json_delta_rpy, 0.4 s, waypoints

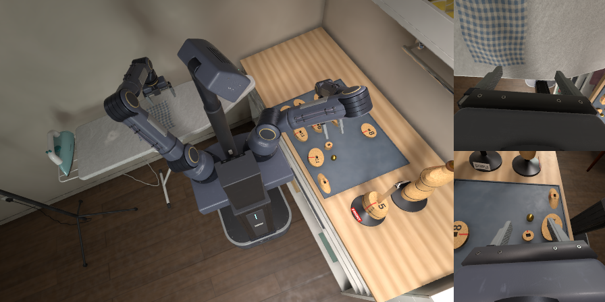R -6 -491 131, -74 8 -67, -5 98 17, 73. L 442 221 302, 0 0 -100, 0 -100 0, 110. Base. Camera -507 -2 1260, 48 1 -87, -31 -93 -19

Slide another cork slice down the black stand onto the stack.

{"right": {"position": {"x": 153.1, "y": -2.5, "z": -53.5}, "rotation": {"roll": -9.9, "pitch": 2.1, "yaw": -1.1}}, "left": {"position": {"x": 0.5, "y": -0.2, "z": -0.5}}}
